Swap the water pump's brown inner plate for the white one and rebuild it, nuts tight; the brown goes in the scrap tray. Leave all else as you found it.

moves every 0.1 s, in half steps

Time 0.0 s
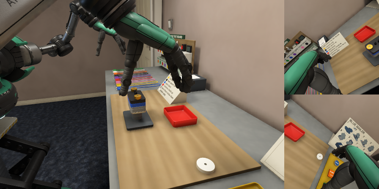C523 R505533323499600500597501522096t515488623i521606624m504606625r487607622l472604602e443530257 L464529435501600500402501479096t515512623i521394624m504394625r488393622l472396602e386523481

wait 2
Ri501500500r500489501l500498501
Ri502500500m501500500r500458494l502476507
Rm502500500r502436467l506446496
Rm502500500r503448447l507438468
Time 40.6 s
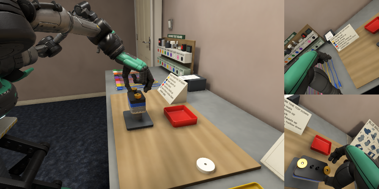C523 R495556382501600501600499494041t515519624i524575625m507575625r490540566l479539560e455500298 L458529459501600500402500479096t515512623i521394624m504394625r488393622l472396602e368525485

R499524499
R500524497
R499518499
hold
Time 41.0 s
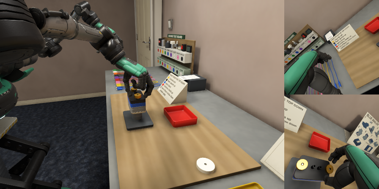C523 R495561381500600500599500489041t515519624i524575625m507575625r490540566l479539560e456501300 L458529459501600500402501479096t515512623i521394624m504394625r488393622l472396602e368524485

R500502500
R500500500
hold
Rt500506500i500494500m500494500
Rt500511500i500489500m500488500
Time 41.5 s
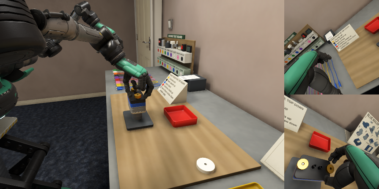C523 R495561382500600500599500489039t515520624i524574625m507574625r490540566l479539560e456502300 L458529459501600500402501479096t515512623i521394624m504394625r488393622l472396602e368524485

Rt500512500i500488500m500488500
Rt500501500i500499500m500499500
Rt501506499i500498499m499498499r500501498l500500499
Rt501512496i499496498m499496497r500500497l501500497
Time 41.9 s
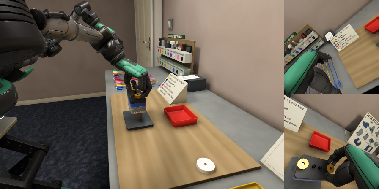C523 R494561382500600500599500489024t515527624i524566625m507566625r490540566l478539560e456502300 L458529459501600500402501479096t515512623i521394624m504394625r488393622l472396602e368524485

Rt502518495i499491498m499491497r500500497
Rr500500497
R501498499499492499500t501514496r500500497l501500497
R503498500499478499500t500514496r500500497
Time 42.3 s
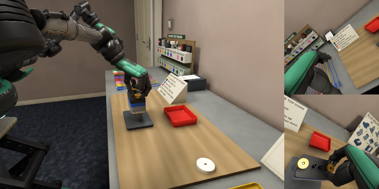C523 R494561382500600500600500491018t516530624i524562625m506564625r490540562l479539556e456502300 L458529459501600500402501479096t515512623i521394624m504394625r488393622l472396602e368524485

R503498500500466500500r500500497
R501496499501462499500t500515496r500500497l500500498
R503494497501462499500e495500462
R503492500500462500500
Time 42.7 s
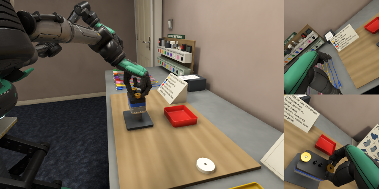C523 R494561382500600500599500513018t516529624i523561625m505563625r490540559l479539554e456503293 L458529459501600500402501479096t515512623i521394624m504394625r488393622l472396602e368525485

R503492500500470500500r500501498l500501498
R501496499500484500500
hold
Rr499501499l500501499
